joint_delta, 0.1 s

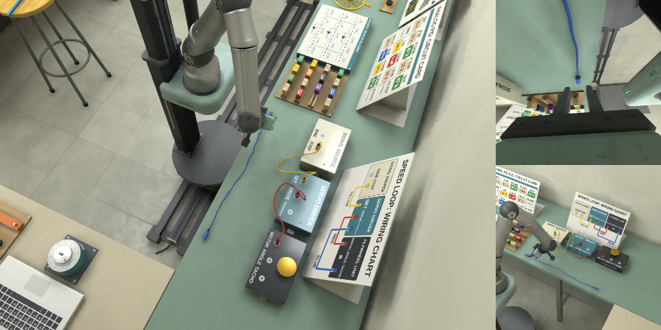R joints 13 25 -25 132 45 65 16, 341 -74 66, -1 64 -77, -100 -1 0, 30. Torso joints 480. Camera 601 -794 1198, -19 41 -90, 91 42 0

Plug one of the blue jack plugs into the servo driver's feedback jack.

R496508510514521481491500
